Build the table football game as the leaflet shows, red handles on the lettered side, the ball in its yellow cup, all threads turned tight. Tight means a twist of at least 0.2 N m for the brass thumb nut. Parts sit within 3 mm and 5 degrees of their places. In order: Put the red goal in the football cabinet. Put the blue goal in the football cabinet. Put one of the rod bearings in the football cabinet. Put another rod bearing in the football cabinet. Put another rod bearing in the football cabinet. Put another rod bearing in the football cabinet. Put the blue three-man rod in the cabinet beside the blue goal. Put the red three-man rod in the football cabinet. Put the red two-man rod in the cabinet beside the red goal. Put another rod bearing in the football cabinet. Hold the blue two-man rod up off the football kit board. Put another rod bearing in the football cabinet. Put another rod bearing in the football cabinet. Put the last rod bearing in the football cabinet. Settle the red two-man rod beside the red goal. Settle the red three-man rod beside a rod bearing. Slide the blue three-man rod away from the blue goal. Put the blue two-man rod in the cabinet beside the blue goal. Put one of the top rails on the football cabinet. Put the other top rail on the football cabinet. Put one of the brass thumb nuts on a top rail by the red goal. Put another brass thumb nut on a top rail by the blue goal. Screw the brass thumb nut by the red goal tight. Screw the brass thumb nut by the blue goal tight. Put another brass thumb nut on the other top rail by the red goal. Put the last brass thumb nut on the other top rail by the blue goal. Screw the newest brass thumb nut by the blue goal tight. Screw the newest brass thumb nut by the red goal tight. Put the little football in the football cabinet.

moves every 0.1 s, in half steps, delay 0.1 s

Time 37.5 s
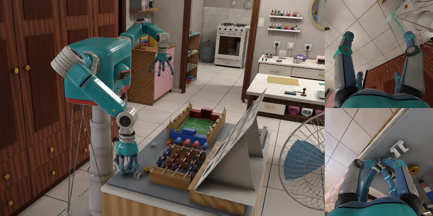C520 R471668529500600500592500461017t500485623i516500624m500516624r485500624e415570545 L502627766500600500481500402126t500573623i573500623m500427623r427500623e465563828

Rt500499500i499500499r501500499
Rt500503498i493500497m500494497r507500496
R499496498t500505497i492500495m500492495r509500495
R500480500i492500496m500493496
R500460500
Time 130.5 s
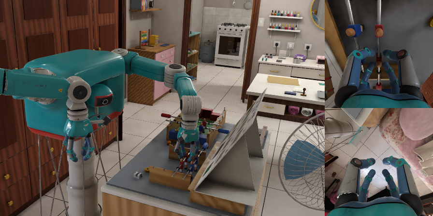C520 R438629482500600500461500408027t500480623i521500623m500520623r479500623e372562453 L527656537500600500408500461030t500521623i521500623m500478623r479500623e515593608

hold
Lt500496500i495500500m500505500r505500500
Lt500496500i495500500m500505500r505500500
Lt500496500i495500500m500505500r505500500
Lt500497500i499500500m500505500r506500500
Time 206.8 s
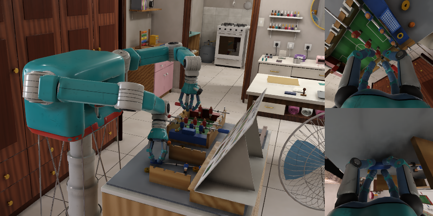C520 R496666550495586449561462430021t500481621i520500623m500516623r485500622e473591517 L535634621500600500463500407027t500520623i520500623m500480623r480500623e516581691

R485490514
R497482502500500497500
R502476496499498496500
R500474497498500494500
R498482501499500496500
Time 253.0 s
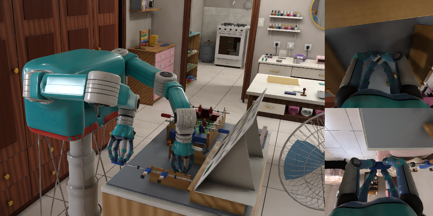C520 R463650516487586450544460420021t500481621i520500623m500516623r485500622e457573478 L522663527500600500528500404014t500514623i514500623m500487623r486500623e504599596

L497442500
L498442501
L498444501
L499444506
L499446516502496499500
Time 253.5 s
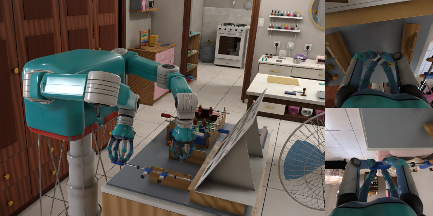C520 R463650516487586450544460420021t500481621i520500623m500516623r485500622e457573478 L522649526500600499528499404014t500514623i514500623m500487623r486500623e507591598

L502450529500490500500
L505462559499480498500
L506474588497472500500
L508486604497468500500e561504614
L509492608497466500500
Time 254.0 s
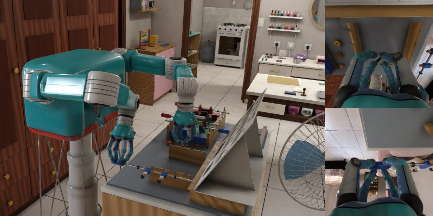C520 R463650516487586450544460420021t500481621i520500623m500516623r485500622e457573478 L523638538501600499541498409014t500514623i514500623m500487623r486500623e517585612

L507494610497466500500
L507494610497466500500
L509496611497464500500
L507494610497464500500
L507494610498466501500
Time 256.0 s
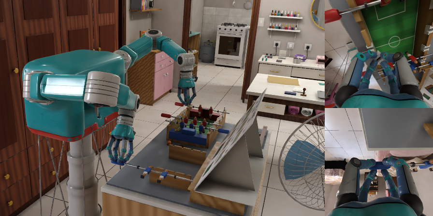C520 R463650516487586450544460420021t500481621i520500623m500516623r485500622e457573478 L535638656508599488599494515013t500513623i514500623m500487623r486500623e486568717

R498498501 L504512562502518496500
L502518533502542493500
L501520514504554492500
L499518506505556494500
L498516501505552494500
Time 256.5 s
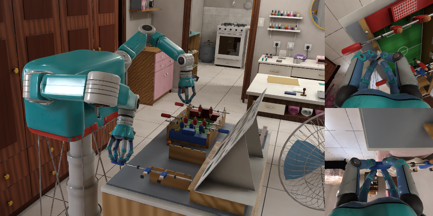C520 R463650516487586450544460420021t500481621i520500623m500516623r485500622e457573478 L537642670510599487599490494013t500513623i514500623m500487623r486500623e478564719

L498514501504544492500t500496498m501507497
L498506501502528496500m501507497
L497500500m501507497
Lm501507497
Lm501507497
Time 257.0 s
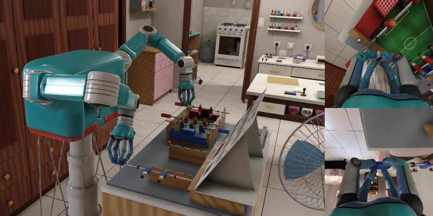C520 R463650516487586450544460420021t500481621i520500623m500516623r485500622e457573478 L537645671509599487592486462013t500514623i514500623m500487623r486500623e479565719

L498498501m501507497
L500504503500500497500m501507497
L500508503m501507497
L498510501m501507497
L498508501m501507497
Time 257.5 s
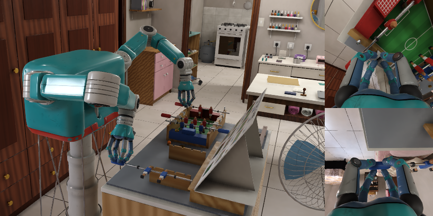C520 R463650516487586450544460420021t500481621i520500623m500516623r485500622e457573478 L537647671510599487592485462013t500514623i514500623m500487623r486500623e479565719

L501502502m501507497
L504498502502500499500m501507497
L506498501508500504500m501507497
L503500498514500509500t500496499m502507497
L504506495517500512500m502507497
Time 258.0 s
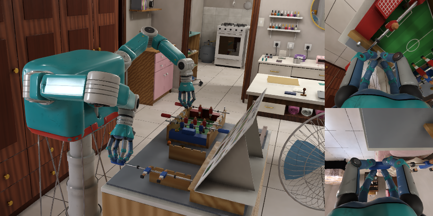C520 R462650516487586450544460420021t500481621i520500623m500516623r485500622e457573478 L537648671508599491592489462013t500514623i514500623m500487623r486500623e481566719

L504510495517500512500m502507497
L500508497510500507500m502507497
Lm502507497
Lm502507497
Lm502507497
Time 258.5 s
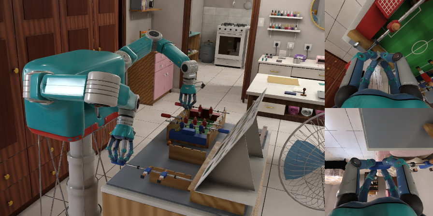C520 R463650516487586450544460420021t500481621i520500623m500516623r485500622e457573478 L537650670501600500592499462013t500514624i514500623m500487623r486500623e487571717

L500498500500500500500t500497498i494500497m501505498r504500498
Lt500499499i498500499m500502499r502500499
Lt500501500i501500500m500499500r499500500
Lt500502500i502500500m500498500r498500500
Lt500504500i503500500m500497500r497500500
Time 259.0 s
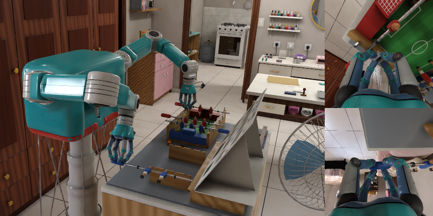C520 R462650516487586450544460420021t500481621i520500623m500516623r485500622e457573478 L538649670501600500592499462015t500515624i515500623m500486623r485500623e487571717

Lt500505500i504500500m500496500r495500500
Lt500505500i506500500m500494500r494500500
L498498501m500496500
Li503500500
hold
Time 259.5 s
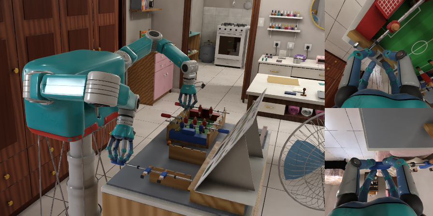C520 R463650516487586450544460420021t500481621i520500623m500516623r485500622e457573478 L538650670501600500592499462027t500521624i521500623m500480623r479500623e487571717

Lr499500501
Re503478510 Lr499500501
Re504466515
R500496503500500497500e504462522 Li499500501
R510490510501504492500e504468522 L498488501
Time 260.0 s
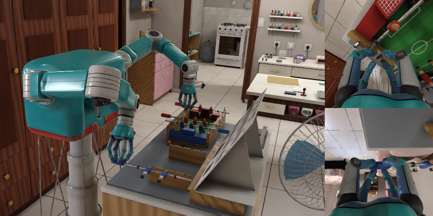C520 R462650516487586450544460420021t500481621i520500623m500516623r485500622e457570480 L538649670501600500592499462028t500521624i521500623m500480623r478500623e487571717

R523482520500508483500 L500472500i499500500
R534482532500512473500 L504460492r501500500
R542488539499514468500 L506456481500502500500
R545492544500516467500 L517458462500504500500r502500500e526504485
R547494542502516466500 L527460442501508502500
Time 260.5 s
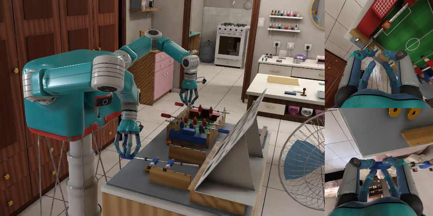C520 R471647523500587450527452416021t500481621i520500623m500516623r485500622e460564487 L539641667502600500592499461028t500521624i520500623m500480623r479500623e487570717

R546496541504514465500 L531462432501508502500
R546496541504514465500 L530466430500508500500
R545494544504516465500 L523478445500500500500
R545494544504516465500 L515496466500488500500t500499500
R545496544506514465500 L506502485500488500500
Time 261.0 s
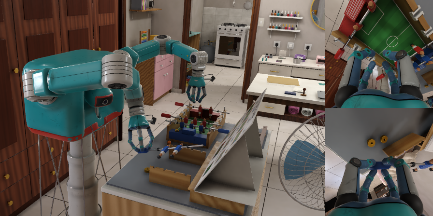C520 R484647535521585452498451413021t500481621i520500623m500516623r485500622e465565497 L546634651500600501591500458028t500521624i520500623m500480623r480500623e500575709

R544496542509514466500 L501500494
R546496541509514466500
R546498541508514467500
R544498542509514466500
R544498542509512466500
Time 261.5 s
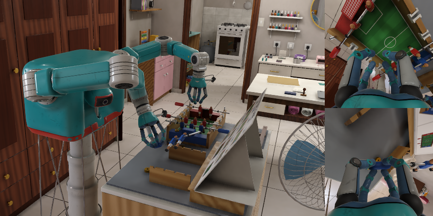C520 R498646546540579454472462412021t500481621i520500623m500516623r485500622e469567507 L547635650500600501592500461027t500520623i520500623m500480623r480500623e503576707

R544500542512512466500
R544500542512512466500
R546500541512512466500
R546500541513512468500
R544500542515510466500
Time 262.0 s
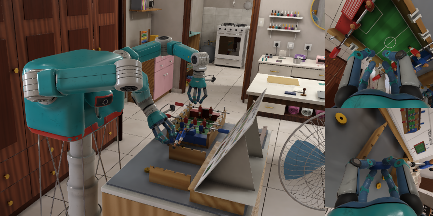C520 R511647557558568456453485413021t500481621i520500623m500516623r485500622e471572518 L547635650500600501592500461027t500520623i520500623m500480623r480500623e502576707

R545502544515508466500e506542528
R547502542515508466500e507564520
R544502539516508468500e504574515
R534502532518512471500e500570510
R523504520524514475500e499552508
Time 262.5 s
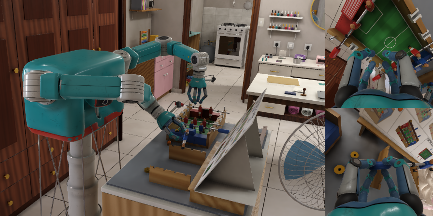C520 R524648568573555460445513418021t500481621i520500623m500516623r485500622e473586525 L547635650500600501592500461027t500520623i520500623m500480623r480500623e502576707

R511504512526516478500e498534504
R505506506526518481500
R502506503527518482500
R500506503528518484500e498514501
R498506501526518485500
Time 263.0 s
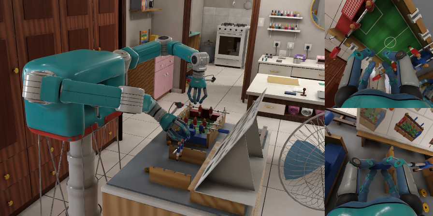C520 R527650571576551460437546437021t500481621i520500623m500516623r485500622e472597526 L547635650500600501592500461027t500520623i520500623m500480623r480500623e502576707

R498506501525518486500e498508501
R500504500518512491500
hold
hold
R497508502500500503500
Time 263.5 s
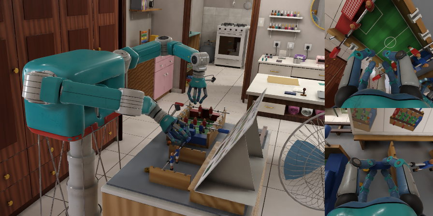C520 R527651571576551460436558450021t500481621i520500623m500516623r485500622e472598525 L547635650500600501592500461027t500520623i520500623m500480623r480500623e502576707

R496518505
R498520504500500503500
R498514501e496520498
R497506500e498512497
hold
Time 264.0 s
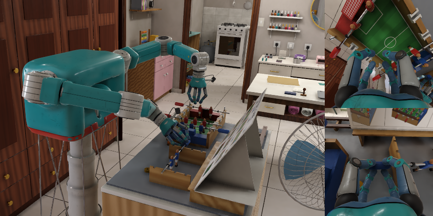C520 R527656571575552460434557450021t500481621i520500623m500516623r485500622e472601526 L547635650500600501592500461027t500520623i520500623m500480623r480500623e502576707

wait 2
R498498501t500522487i463500472m500465472r532500474
Rt500515492i471500482m500474482r524500483
Rt500502499i491500495m500494495r504500496
Rt500491502i507500499m500511500r488500500
Rt500490502i509500500m500514500r486500501
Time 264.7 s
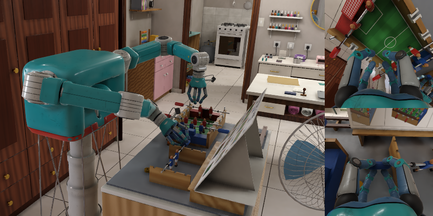C520 R527656571575552460434556450022t500481621i520500623m500516623r485500622e472601526 L547635650500600501592500461027t500520623i520500623m500480623r480500623e502576707

Rt500490502i511500500m500515501r485500501
Rt500495501m500508501r492500501
Rt500499500i502500500m500502500r498500500
R497494500t500501500m500499500 L500496503t500502500i502500500m500498500r498500500
R489484506 L503492510500510500500
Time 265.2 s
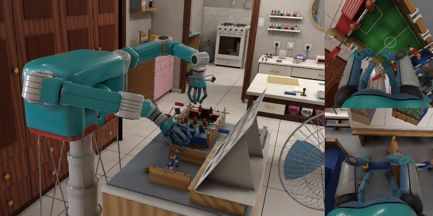C520 R527656571575553460434556450046t500470623i530500623m500530623r470500623e472602526 L547635650500600501592500461027t500520623i520500623m500480623r480500623e502576707

R478472511e500500497 L506486518498522501500
R472466513501500502500 L508490524498528501500
R473462510502500503500 L508498527500532500500
R483452500506500511500e506456488 L509502528500534500500
R491442492510500520500e508430477 L510502530500534500500
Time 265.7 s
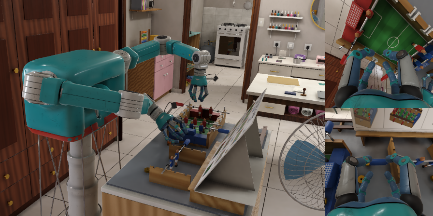C520 R522649574575554461434556450044t500471623i529500623m500529623r471500623e472600525 L549633655500600500583500444030t500522624i522500623m500478623r478500623e501575709

R497434482514500525500e505416466 L510502527500534500500
R497434480515500526500e500428460 L509504526500534500500
R499434478516500528500e496448458 L510504527500534500500e497496502
R499438478516500528500 L510504530500534500500e492496506
R500448483511500522500 L509506528499534498500
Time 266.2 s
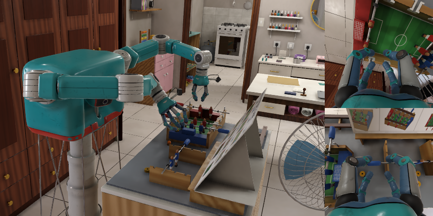C520 R520634569561573469423546456044t500471623i529500623m500529623r471500623e472582516 L552635662500600500561500421030t500522624i522500623m500478623r478500623e498575710

R500458487506500515500 L509506528499534498500
R498462494 L510508530498534501500
R499456498502502503500 L510512530498528501500
R500448500 L507524522500510500500
R500442500500500500500 L502532513502492499500
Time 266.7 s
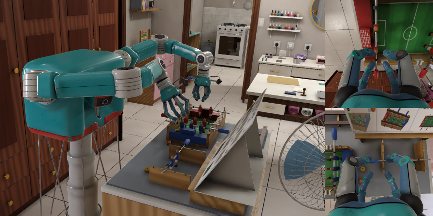C520 R520622567551582474417538459044t500471623i529500623m500529623r471500623e471576511 L555638670500600499535499406031t500522624i522500623m500478623r478500623e497575712

R498448501 L499522506500490500500
R498460501
R498476501
hold
L500498500
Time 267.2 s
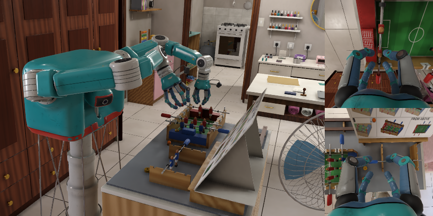C520 R520611567551582474417538459044t500471623i529500623m500529623r471500623e470569512 L556643671500600499538499408031t500522624i522500623m500478623r478500623e497576712

hold
L497500500
L496508498502504499500
L496520498502506499500
L496526498500506500500
L496526501500504500500
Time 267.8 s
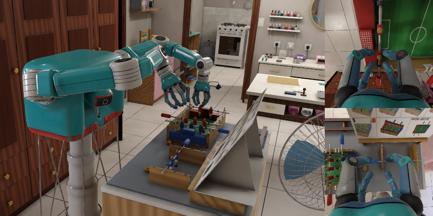C520 R520611567551582474417538459044t500471623i529500623m500529623r471500623e470569512 L555647671500600500535500406031t500522624i522500623m500478623r478500623e497577712

L497524500
L497520500
L498512501
hold
hold
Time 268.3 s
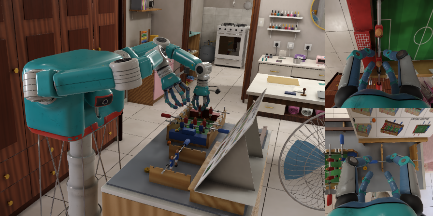C520 R520611567551582474417538459044t500471623i529500623m500529623r471500623e470570512 L555651671501600500535500406031t500522624i521500622m500478623r478500623e498579712

Lt500495500i497500501m500505500r505500500
Lt500494500r506500500
Lt500494500i497500501m500505500
L497500502501500502500t500494500i496500501m500506500r506500500
Lt500494500i496500501m500506500r506500500
L497500500t500499499i496500500m500504499r506500499
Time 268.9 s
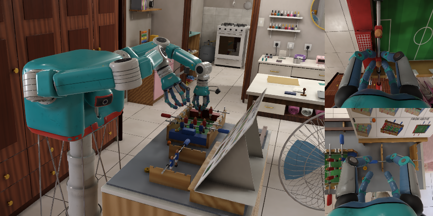C520 R520611567551582474417538459044t500471623i529500623m500529623r471500623e470570512 L555651671500600500535500406019t500516624i517500623m500483624r484500624e498579712

Lt500496497i497500498m500505497r505500497
Lt500493496i492500496m500510495r510500495
Lt500489494i488500493m500514492r514500492
Lt500490495i488500494m500515493
L498496501
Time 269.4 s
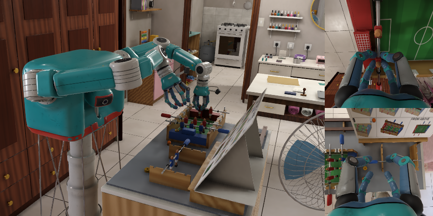C520 R520611567551582474417538459044t500471623i529500623m500529623r471500623e470570512 L555651671500600501535501406016t500514623i515500623m500485623r486500623e498579712

L498480501i488500494m500514493
L498464497
L493462480500494500500
L488472467500488500500
L488496467498492501500
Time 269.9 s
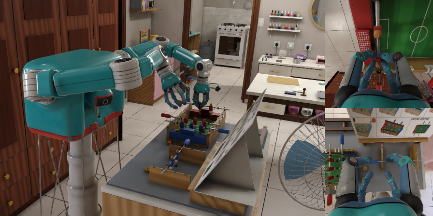C520 R520611567551582474417538459044t500471623i529500623m500529623r471500623e470570512 L554646669500600501536501407015t500513623i515500622m500485623r486500623e498578712

L491514474497500500500
L493514488
hold
hold
hold
